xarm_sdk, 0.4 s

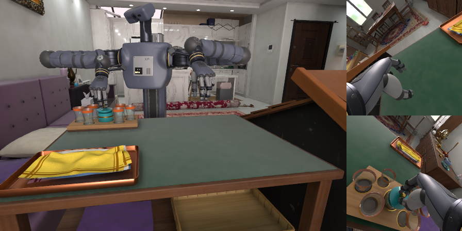R 424 -92 101, 0 0 -100, 96 27 0, 7, tips 15 32 124, 24 53 125, 5 55 125, -10 43 56, -22 42 51. L 474 352 168, 0 0 -100, -86 -50 0, 62, tips 15 -8 124, 24 -85 126, 6 -85 125, -10 -40 66, -22 -39 59. Base. Camera 1235 387 286, -95 -17 -26, -18 98 0
right.set_servo_cartesian([424.0, -91.8, 101.5, -180.0, 0.0, 105.8])
right.set_gripper_position(60)
right.move_thumb(14.9, 32.3, 123.9)
right.move_index(23.9, 53.3, 124.9)
right.move_middle(5.2, 54.7, 124.8)
right.move_ring(-10.0, 42.9, 55.8)
right.move_little(-21.8, 41.6, 50.7)
left.set_servo_cartesian([474.1, 351.6, 167.8, -179.8, 0.2, -59.8])
left.set_gripper_position(547)
left.move_thumb(14.9, -8.3, 124.4)
left.move_index(23.8, -84.8, 125.6)
left.move_middle(5.9, -85.4, 125.2)
left.move_ring(-10.2, -40.3, 66.1)
left.move_little(-21.7, -38.8, 59.5)
base.move(0.0, 0.0, 0.0)

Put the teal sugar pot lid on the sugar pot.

right.set_servo_cartesian([423.9, -91.2, 98.1, -180.0, 0.0, 105.8])
right.set_gripper_position(0)
right.move_thumb(13.9, 47.3, 118.9)
right.move_index(22.0, 46.4, 122.3)
right.move_middle(6.2, 45.7, 120.8)
right.move_ring(-10.0, 42.5, 55.8)
right.move_little(-21.4, 41.3, 51.0)
left.set_servo_cartesian([474.1, 351.8, 167.8, -179.8, 0.2, -59.8])
left.set_gripper_position(553)
left.move_thumb(15.0, -8.4, 124.4)
left.move_index(23.8, -85.0, 125.6)
left.move_middle(5.8, -85.6, 125.3)
left.move_little(-21.4, -38.7, 59.5)
